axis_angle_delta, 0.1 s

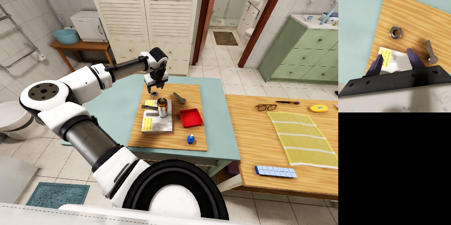R 774 132 138, 26 16 -95, 55 -83 1, 66. Camera 244 7 618, 61 6 -79, 9 -100 0

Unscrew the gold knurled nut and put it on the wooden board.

position: -4.5 -2.1 2.9; rotation: -0.35 0.43 0.83 18.6
